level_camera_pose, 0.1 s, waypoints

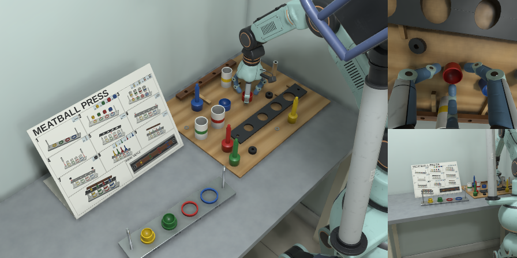R 189 1094 1213, 0 100 0, -93 0 -35, 52, tips 0 -34 146, 30 17 146, -29 17 146. Base. Camera 1128, 0 73 69, 100 0 0
R547774553500600500407500465052t500500500i500500500m500500500 B500500500

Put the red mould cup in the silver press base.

R547773553500600500407500465046t500505500i496498500m503498500
